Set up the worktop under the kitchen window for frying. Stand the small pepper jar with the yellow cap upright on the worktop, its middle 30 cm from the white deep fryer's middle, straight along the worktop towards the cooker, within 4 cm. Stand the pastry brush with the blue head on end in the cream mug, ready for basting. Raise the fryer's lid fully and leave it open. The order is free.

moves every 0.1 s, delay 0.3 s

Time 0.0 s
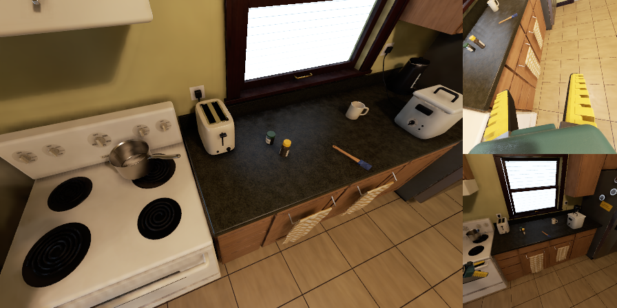C549 R537641229555565553564509424092e436630212

hold
R499500504501501501500
R497501511503502504496
R493502524506503508500
R489504538509506513495
R484505547512508517500
R480506552513509519495
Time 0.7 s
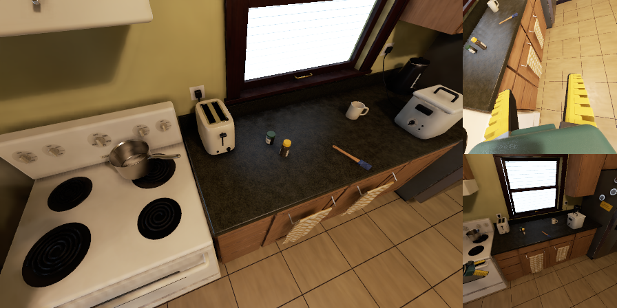C549 R536641235552566555561516422088e435630210

R477507553513509521500
R475508552512510522495
R473508551511510523500
R470508550511511524495
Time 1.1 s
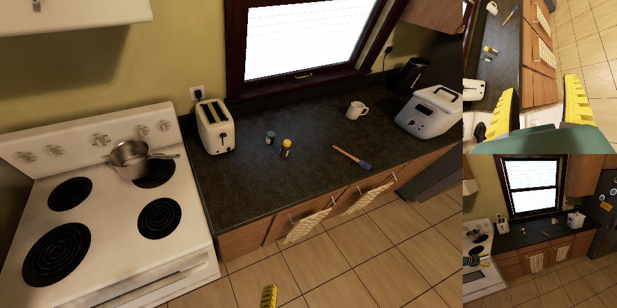C549 R527644257541568561541546421079e435629203

R467509547510511525500
R465510545509511526494
R463510543507512526500
R460511541506512527495
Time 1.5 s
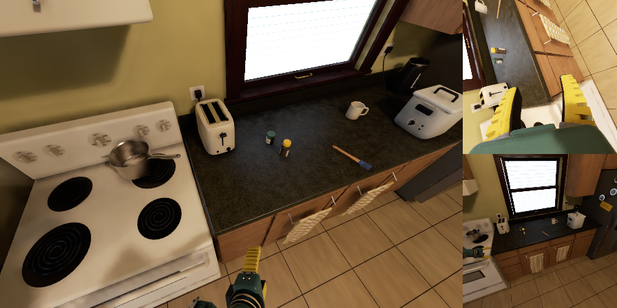C549 R514648279526571565507566425071e441629198

R457511538505512527500
R455512535503512527494
R453512532502512528500
R452512529501512528494
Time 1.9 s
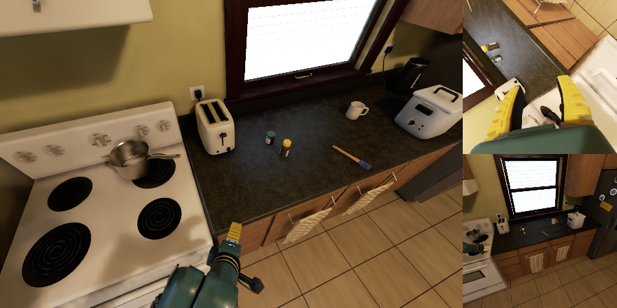C549 R496652297510572568466567434062e447630199

R450513525499512528500
R448513523497512527495
R448513519496511526500
R450512515496510525497
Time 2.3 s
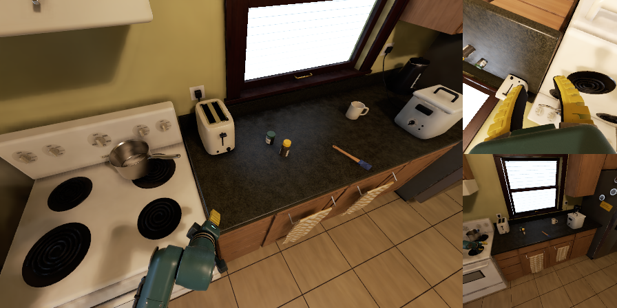C549 R475658310493573568430545444052e452631202

R456511511496508521500
R465509508496507517500
R475507505497505512500
R485504503498503507500
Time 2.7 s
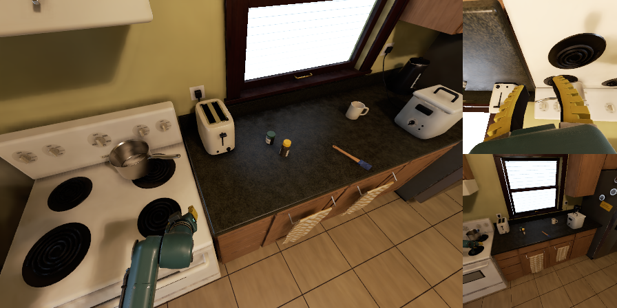C549 R453663317477572566412514455046e454632205

R492502501499501504500
R497500501500500502497
R500500500
hold
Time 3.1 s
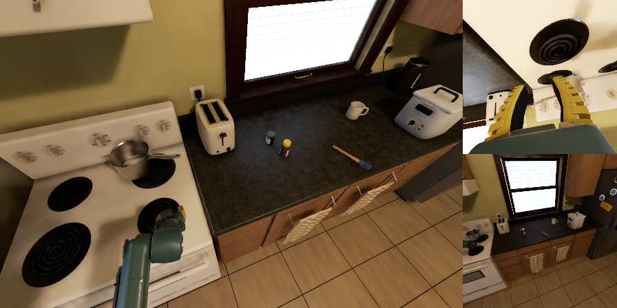C549 R445665319472571565409501460046e454632206

hold
hold
hold
B503500500
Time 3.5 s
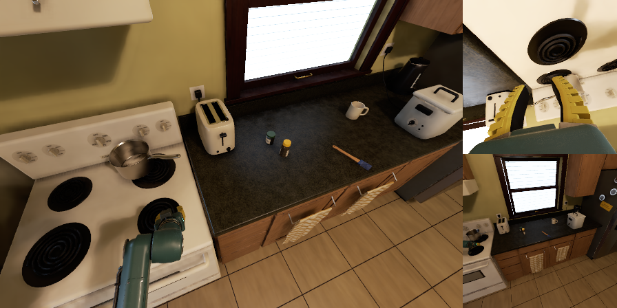C549 R445665319471570565409500459044e454632206

B507500501
B511500502
B515500503
B520500503
B524500504
B528500505
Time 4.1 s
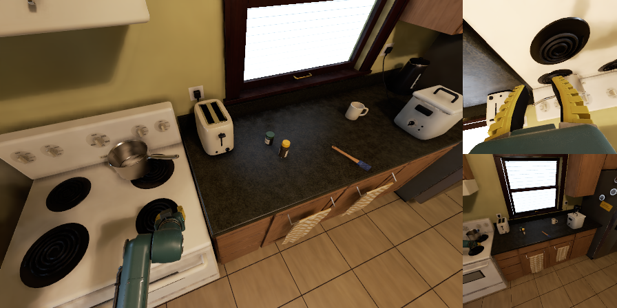C549 R445665319471570565409500459044e455632207

B532500505
B536500506
B540499506
B543499507
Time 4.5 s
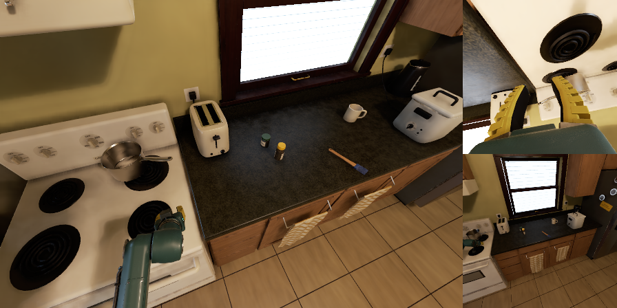C549 R445665319471571565409500460044e456632207

B547499508
B550498508
B553498508
B556498509
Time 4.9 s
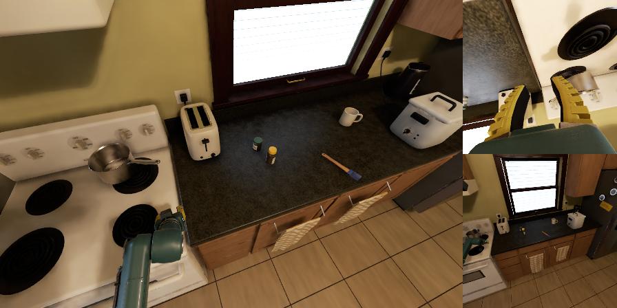C549 R445665319472571565409500460044e457632207

B559497510
B561497510
B564496510
B566495511
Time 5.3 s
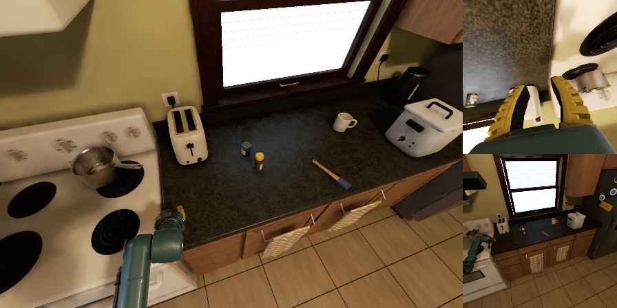C549 R445665319472570565409500460044e457632207

B568495511
B569494511
B570493512
B571492512
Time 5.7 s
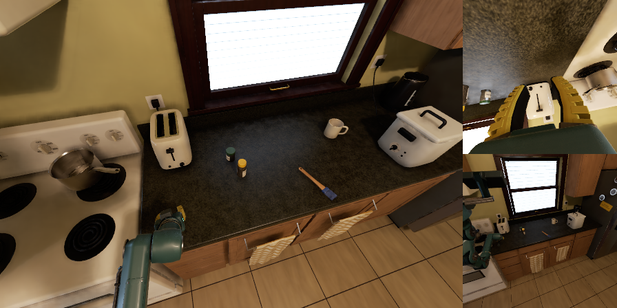C549 R445665319472571565409500460044e458632208

B572491512
B573491512
B574491512
B573490512
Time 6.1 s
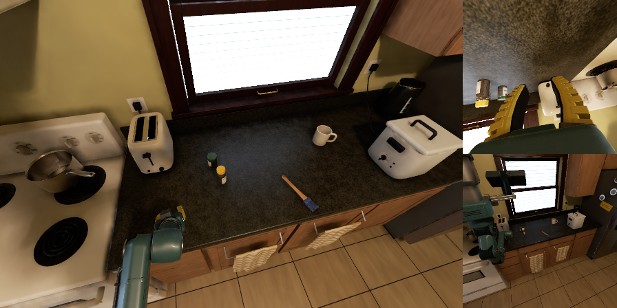C549 R445665319472571565409500460044e458632207

B572488512
B572488511
B571488511
B570487512
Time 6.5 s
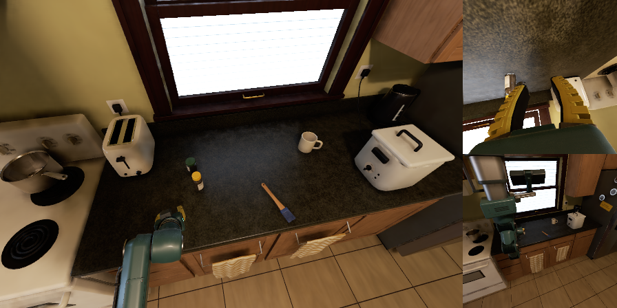C549 R445665319472571565409500460044e458632207

B569487512
B567487511
B565486510
B563486510
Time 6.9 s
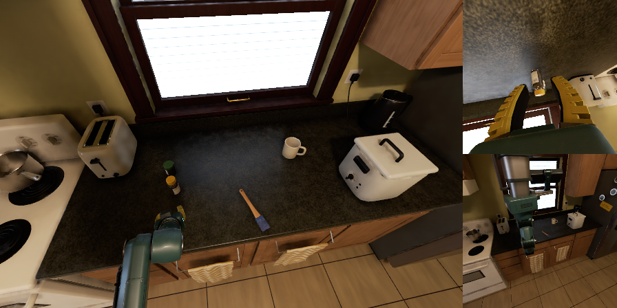C549 R445665319472571565409500460044e458632207

B561486510
B558486510
B555487510
B552487509
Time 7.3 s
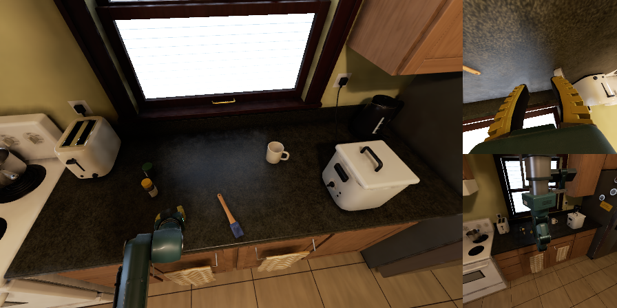C549 R445665319472571565409500460044e457632207

B549487508
B546488508
B543488507
B540489507
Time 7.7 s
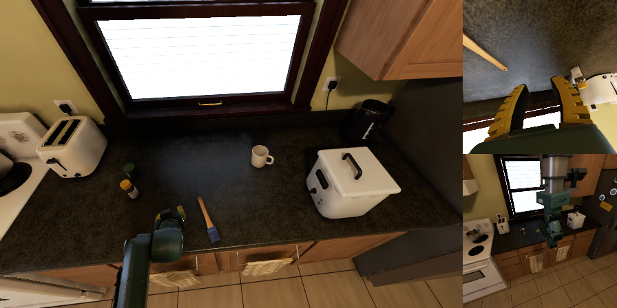C549 R445665319472571565409500459044e457632207

B536490506
B531490505
B528492505
B524493504
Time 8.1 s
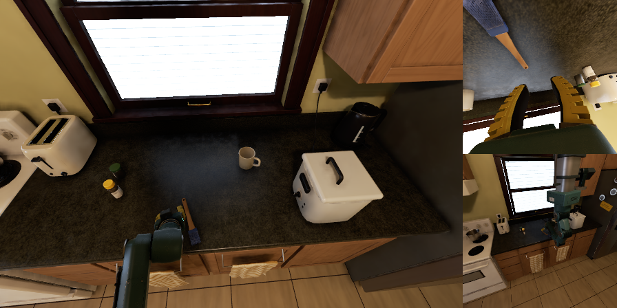C549 R445665319471571565409500459044e456632207

B520494503
B516495503
R500499502500500500500 B512496502
B508498501
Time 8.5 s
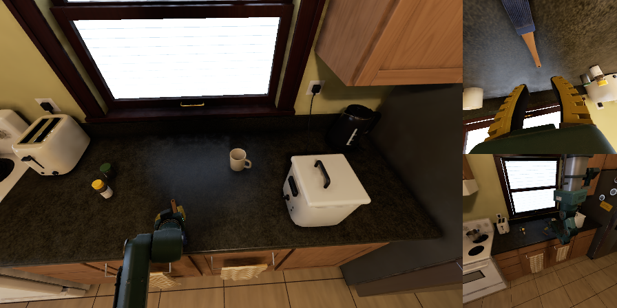C549 R445665319471571565409500459044e455632207

hold
hold
hold
hold
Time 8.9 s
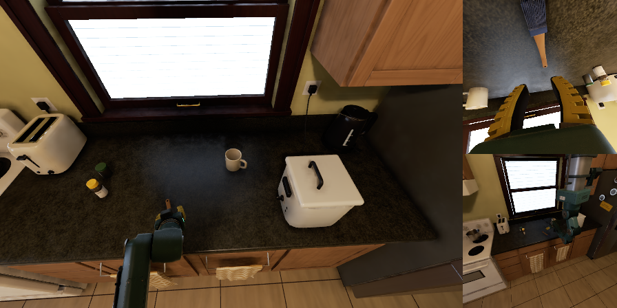C548 R445665319471571565409500459044e454632207

hold
R500503500e500503500
R500510500e500510500
R500518500e500517500
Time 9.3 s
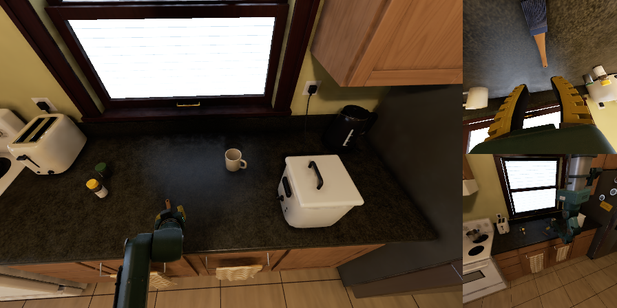C549 R445665319471571565409500459044e454632207

R500523500e500521500
R500525500e500522500
R500523500e500521500
R500520500e500520500
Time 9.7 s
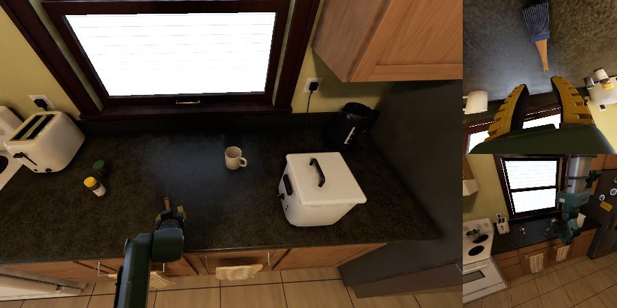C549 R445666319471571565409500459044e454632207

R500514500e500519501
Re500511501
hold
hold
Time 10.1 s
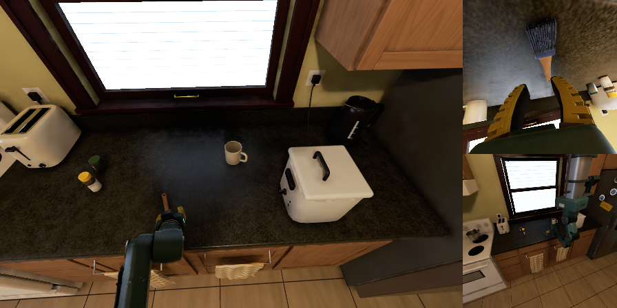C549 R445666319471571565409500459044e454632207

hold
hold
hold
R498502500
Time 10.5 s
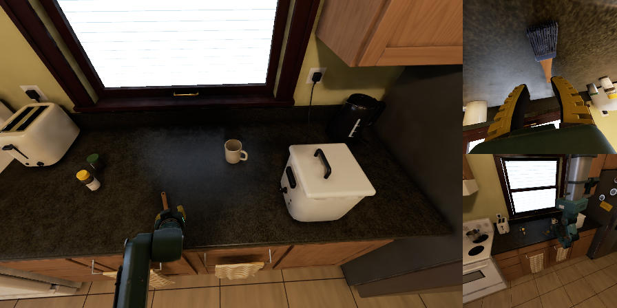C549 R445665319471571565409500459044e454632207

R497504499
R496504499500501500500
R496504499
R496504499
R497504499
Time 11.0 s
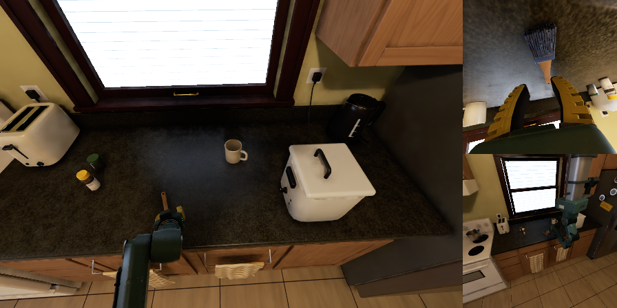C549 R444666319472571565408500460044e454632206

R497504500
R496505500500501500500
R496504499
R496504499
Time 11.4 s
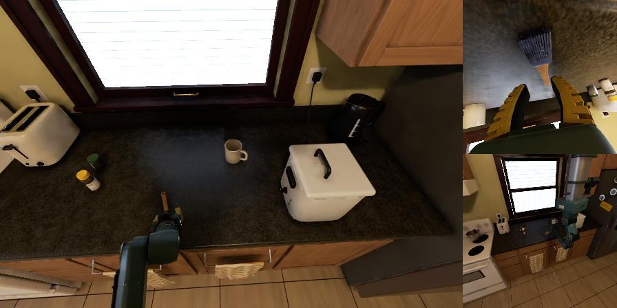C549 R443668318472571565408500460044e454633206

R497504499
R496504499
R496504499500501500500
R497504500
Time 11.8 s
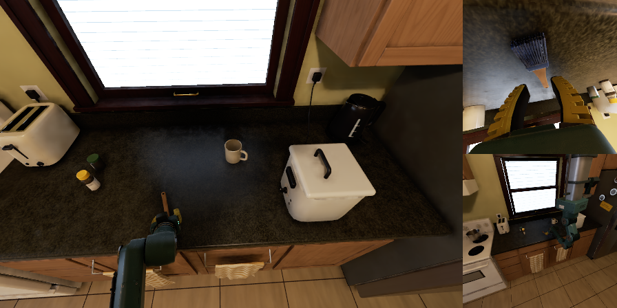C549 R441670318473571565408500461044e455633205

R499505500
R500505500
R500506500
R500506500
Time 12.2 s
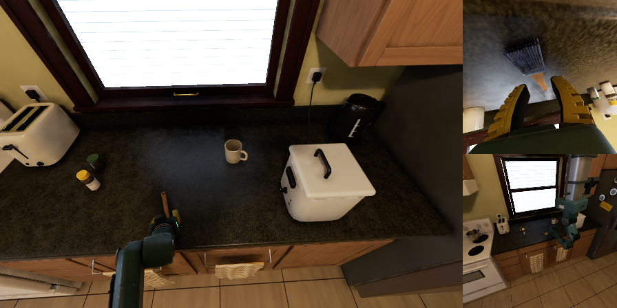C549 R440672318473571565408500462044e455633205

R500505500
R500505500
R500506500
R500505500
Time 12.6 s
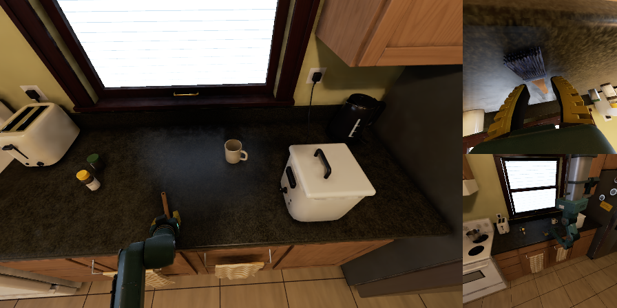C549 R440674318473571565408500462044e455633205

R500500500
hold
hold
hold
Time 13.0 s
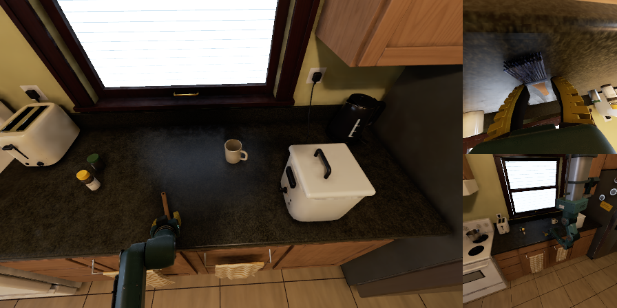C549 R440675318473571565408500462044e455633204

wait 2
R500501500500500500460
R500502500500500500460
R500502500500500500490
R500502501500500500466
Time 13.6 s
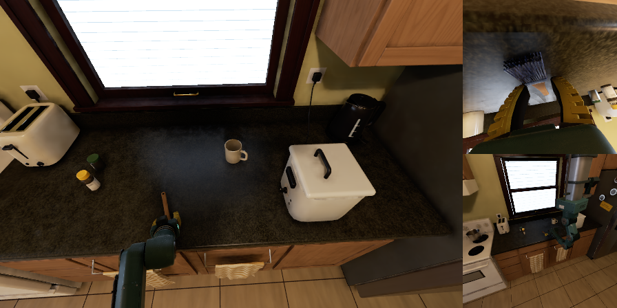C549 R440675318473571565408500462043e455633205

hold
R500502500
hold
hold
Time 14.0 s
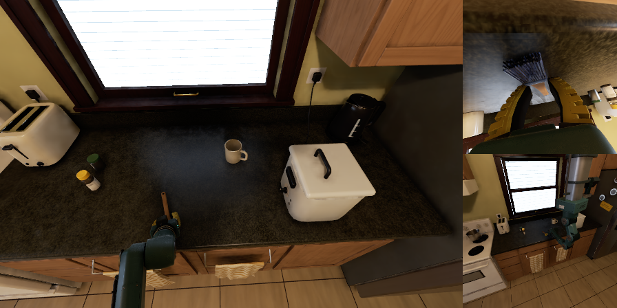C549 R440675318473571566408500462027e455633205

hold
R499503500
hold
hold
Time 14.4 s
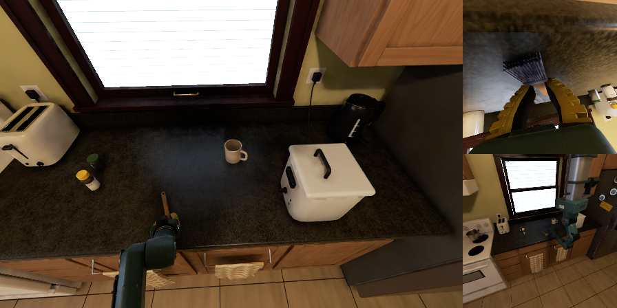C549 R440675318473570566408500462020e455633204

R499495500
R499485500
R500468502
R502455503500499498500
R507448509503494491500
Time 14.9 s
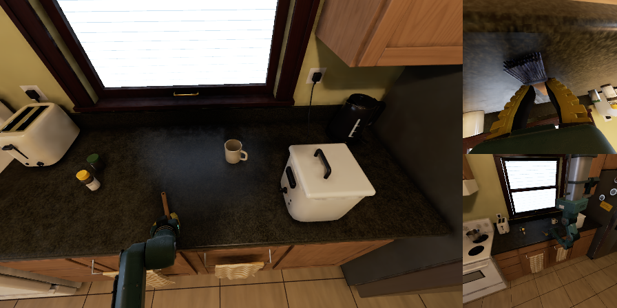C549 R440673318473571565408500462019e455633204

R514448516506489485500
R520452524507486479500
R523457527508483474500
R524462529509482472500
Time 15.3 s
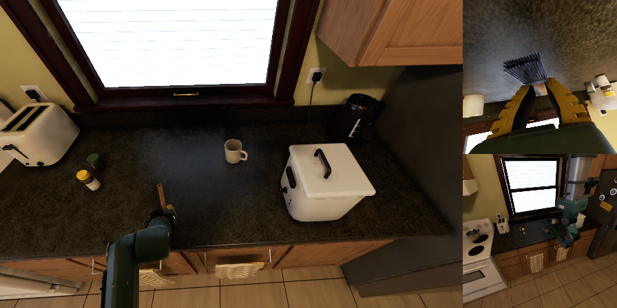C549 R442654320475571566411510456019e454631211

R525467529508482472500
R524471529507482471500
R525474529507482470500
R525478528506482471500
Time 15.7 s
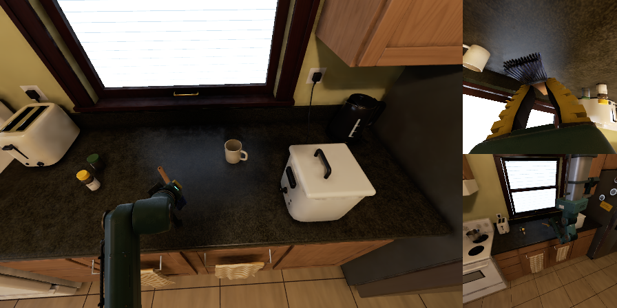C549 R452636332485570570436547439019e452627227

R525481528505482471500
R524485529504482470500
R524488529504483469500
R524490528503483469500
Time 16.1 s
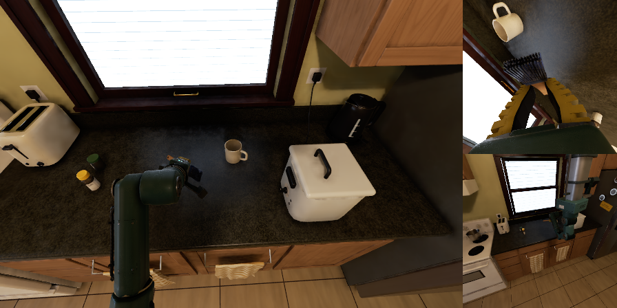C549 R463625345496567574481572433019e453623241

R525494528502483469500
R525497529502484469500
R524499528501484469500
R524502528500484469500
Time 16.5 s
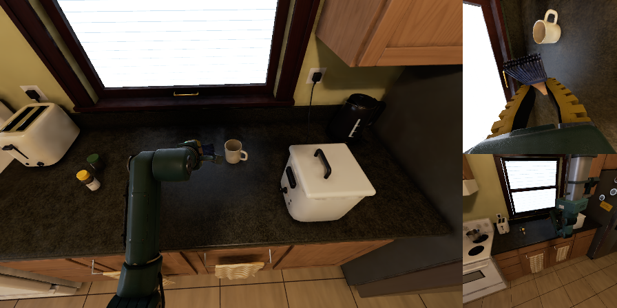C549 R474620358506564577534571438019e454618251

R524504528499485469500
R523504527499486470500
R521504525499487472500
R518504521498490476500
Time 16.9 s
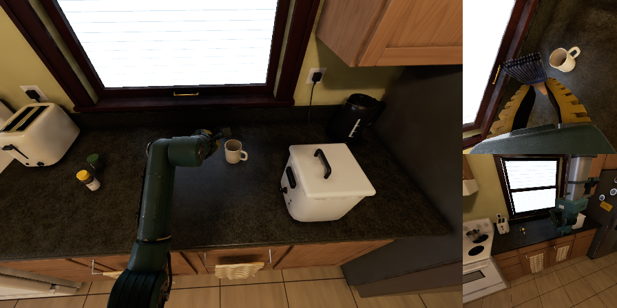C549 R485620371516559580576545452019e457614260

R513503516498492482500
R509502510499495488500
R505502506500497493500
R502502503500498496500
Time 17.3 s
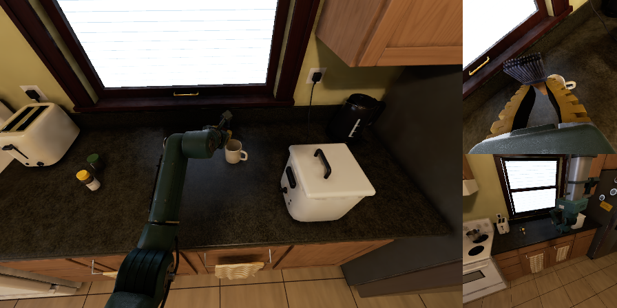C549 R494621381523553581594509467019e459610266

hold
hold
hold
R503503501
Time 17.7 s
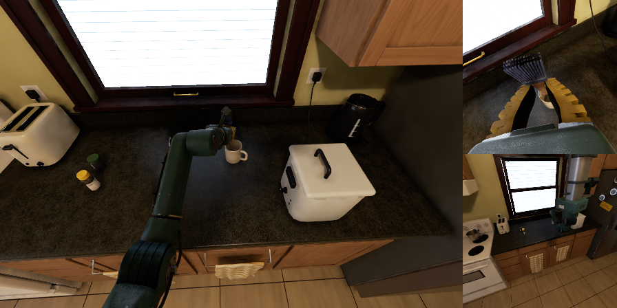C549 R496621384525551582596500471019e459609267

R506509503
R505521503
R503532502
R501538500
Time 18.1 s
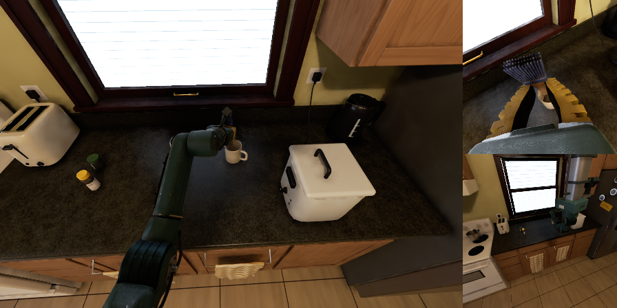C549 R497623384525551582596500471019e460609268

R501538500
R500533499
R500526499
R500518500
